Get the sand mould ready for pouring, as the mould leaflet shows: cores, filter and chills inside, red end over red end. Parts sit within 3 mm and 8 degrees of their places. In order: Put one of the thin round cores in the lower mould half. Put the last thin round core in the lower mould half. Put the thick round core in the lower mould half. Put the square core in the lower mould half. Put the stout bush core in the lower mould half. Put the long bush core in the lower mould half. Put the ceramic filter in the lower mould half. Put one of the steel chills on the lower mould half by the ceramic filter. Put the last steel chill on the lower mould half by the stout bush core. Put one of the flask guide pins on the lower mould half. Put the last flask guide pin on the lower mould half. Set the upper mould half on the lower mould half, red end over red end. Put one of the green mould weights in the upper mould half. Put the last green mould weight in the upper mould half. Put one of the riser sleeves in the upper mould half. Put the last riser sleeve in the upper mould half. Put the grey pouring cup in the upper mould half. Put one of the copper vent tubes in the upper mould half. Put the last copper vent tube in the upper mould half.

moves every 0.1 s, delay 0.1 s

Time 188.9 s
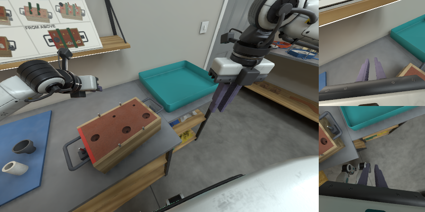C545 R551571314499600500600501506020e620521288 L425578356490567574599500514020e384552251 E481545

B500500475
L499500500 B500500483
R499500500 B500500491
hold
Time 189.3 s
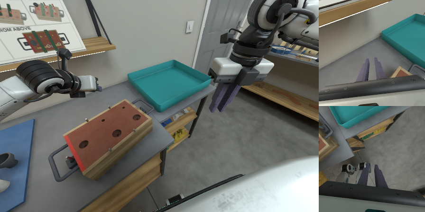C545 R551571314499600500600501506020e620521289 L425578356490567574599500514020e384552251 E481545

hold
hold
hold
E501500
E514498
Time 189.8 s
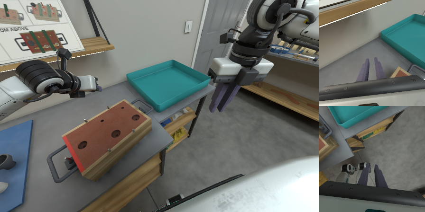C545 R551571314499600500600501506020e620521289 L425578356490567574599500514020e384552250 E481545

E540496
E573492
E604488
E628485
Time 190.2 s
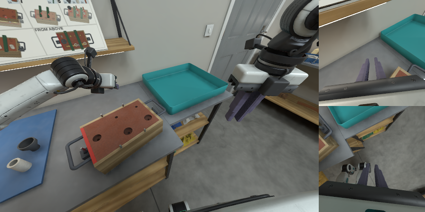C544 R567571302499600500599501487020e629522264 L451578368505567574600500494020e390553272 E493544

E640484
E640484
E628486
E604489
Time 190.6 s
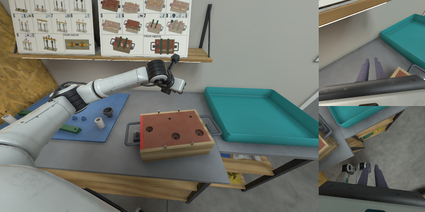C540 R597573252500600500575501433020e628523185 L537580371546567559580500439020e434554326 E527540

E570492
hold
hold
hold
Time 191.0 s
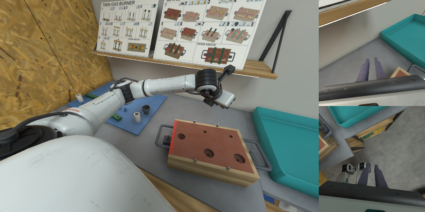C538 R600573222500600501551501414020e609524149 L578581353561567543558500418020e466555341 E544538

hold
hold
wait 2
L494494500500501501519
L486489501499503502500
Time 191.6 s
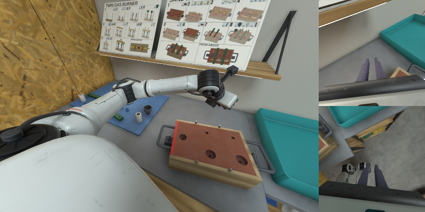C538 R600573221500600501551501414020e608524148 L579580353561567542557500418020e467555341 E545538

L472490504498507503500
L459496506497510504500
L451501507497512505500
L448504507497512506500
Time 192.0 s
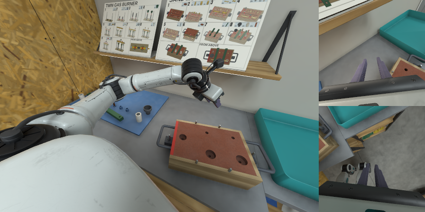C538 R600573221500600501551501414020e608524148 L565577354562571533547500412039e455552343 E545538

L448506507497512506500
L448508508497513506500
L447509508498513506500
L447509508498512506500
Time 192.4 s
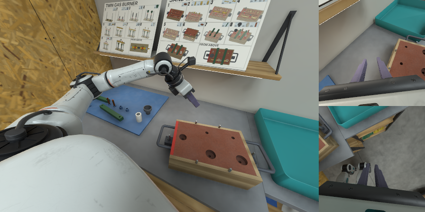C538 R600573221500600501551501414020e608524148 L542580358561577519530500405039e432549340 E545538

L447508508498512507500
L447508508499512507500
L447508508499512507500
L447508508499512507500
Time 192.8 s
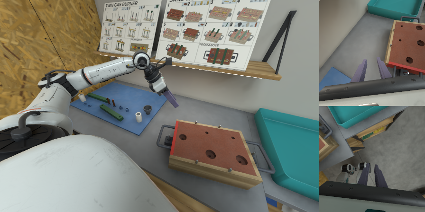C538 R600573221500600501551501414020e608524148 L519583361556583507512500401039e414545332 E545538

L447508508499512507500
L447508509500512506500
L446508509500513506500
L446508509501513507500
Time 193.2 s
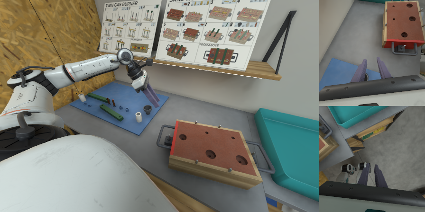C538 R600573221500600501551501414020e608524148 L496587365549587497494500400039e403540325 E545538

L447509508501512507500
L447509508501512507500
L446508509501512507500
L446508510502512507500
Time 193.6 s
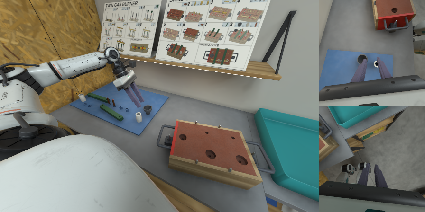C538 R600573221500600501551501414020e608524148 L472590369539591490476500403039e398536319 E545538

L446508510502512507500e494500494
L446507510502512506500e495500494
L447507510503512506500
L446508510503512507500
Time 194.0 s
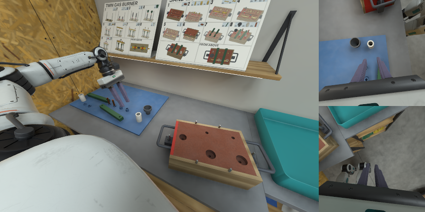C538 R600573221500600501551501414020e608524148 L449593373529595486459500409039e395535316 E545538

L449507510503512506500
L453507509503511505500
L464506507503509504500
L476504505502506503500
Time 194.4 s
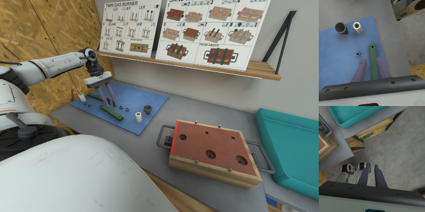C538 R600573221500600501551501414020e608524148 L427596377520597487444500417039e393533314 E545538

L488502503
hold
hold
hold
